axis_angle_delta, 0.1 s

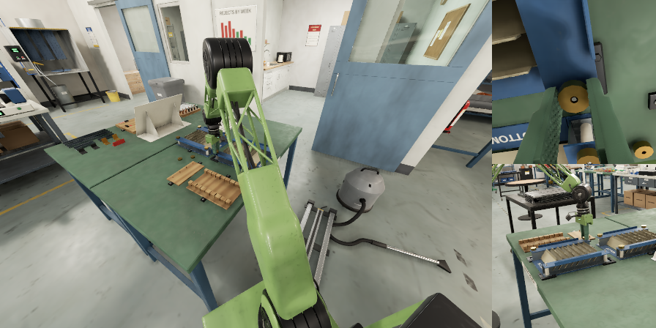R 903 -67 52, 0 -1 -100, -58 81 -1, 25. Base. Camera 18 156 628, 72 -35 -60, -44 -90 0

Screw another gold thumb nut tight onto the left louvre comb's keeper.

rotation: 0.00 0.00 -1.00 20.0; gripper: 0.0
base: 0.0 0.0 0.0
